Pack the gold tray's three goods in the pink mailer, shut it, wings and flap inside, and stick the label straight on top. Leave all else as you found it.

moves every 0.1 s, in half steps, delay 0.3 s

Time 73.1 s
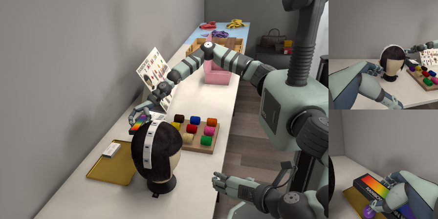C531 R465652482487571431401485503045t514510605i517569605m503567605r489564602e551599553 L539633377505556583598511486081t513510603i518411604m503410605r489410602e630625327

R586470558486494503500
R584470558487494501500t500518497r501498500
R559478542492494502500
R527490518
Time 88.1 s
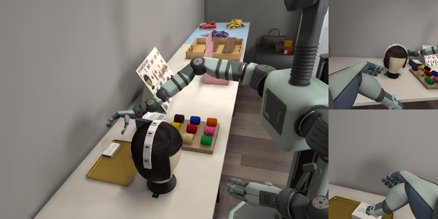C531 R431664491449559437414471543068t513499604i518580606m503580605r489580602e534612536 L548633372498556583599512494081t513510603i518411604m503410605r489410602e643625330

hold
hold
R486528478510502492500i500499500r500499500
R470558456520502484500t500501500m500499500
R465570448523502484500
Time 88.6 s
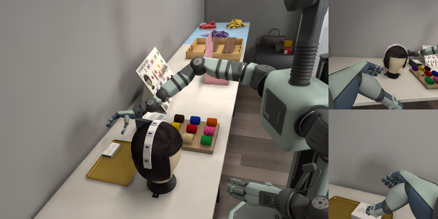C531 R430665491449559437414471543068t513499604i518580606m503580605r489580602e534612536 L548633372498556583599511494081t513510603i518411604m503410605r489410602e643625330

R471568457519504486500
R485562476511502491500
R497554491t500502500m500498500r500499500
R507532497t500504501m500499500r500498500
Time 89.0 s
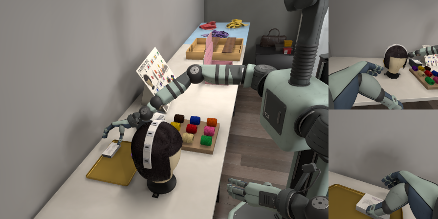C531 R424677483455571446412475540067t513500604i518579606m503579605r489580602e528617523 L548634372498556583599511494081t513510603i518411604m503410605r489410602e643625330

R514510493t500509501i500497500m500498500r500497500
R518500491t499501500i500498500m500498500r500498500
R518500491t499501500i500499500m500499500r500498500
R513504494t500507499i500496500m500496500r500499500
